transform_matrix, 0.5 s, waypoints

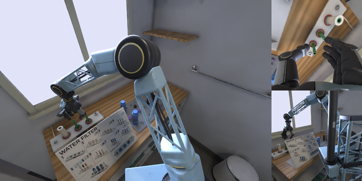R 512 572 1029, 6 14 -99, 35 92 15, 46, tips 0 -36 176, 30 33 178, 0 33 178, -30 33 178. Base. Camera 24 195 1637, 76 -8 -64, -10 -99 0
matrix: -0.933 0.354 0.060 0.512 0.359 0.923 0.136 0.572 -0.007 0.148 -0.989 1.029; gripper: 0.046; thumb: 0.000 -0.036 0.176; index: 0.030 0.033 0.178; middle: 0.000 0.033 0.178; ring: -0.030 0.033 0.178
base: 0.000 0.000 0.000

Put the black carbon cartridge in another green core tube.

matrix: -0.977 0.212 0.029 0.593 0.214 0.968 0.132 0.379 0.000 0.135 -0.991 1.039; gripper: 0.047; ring: -0.030 0.032 0.178
